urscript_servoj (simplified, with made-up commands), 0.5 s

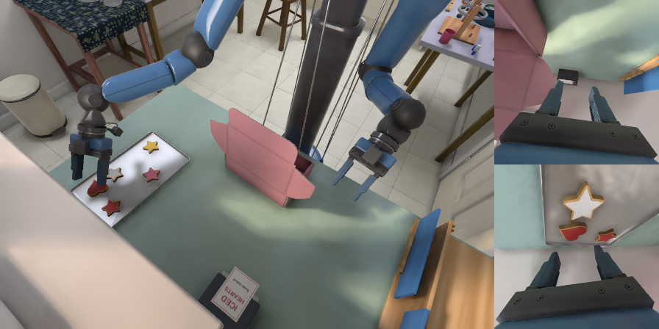R joints 25 31 60 31 -60 -49, 710 -405 65, 65 18 -73, -27 96 0, 65. L joints 19 -23 137 29 -69 -33, 441 233 166, 77 -21 -60, 26 96 0, 50. Torso joints 690. Base. Camera 847 145 722, -51 -23 -83, -48 88 5
right: servoj([0.4450, 0.5406, 1.0422, 0.5448, -1.0440, -0.8601])
right: rq_move(79)
left: servoj([0.3315, -0.3966, 2.3859, 0.5049, -1.2035, -0.5827])
left: rq_move(120)
set_torso([0.690])
set_base([0.000, 0.000, 0.0000])

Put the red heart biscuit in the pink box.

right: servoj([0.4371, 0.5526, 0.9444, 0.5641, -0.9604, -0.8960])
set_base([0.000, 0.000, 0.0001])
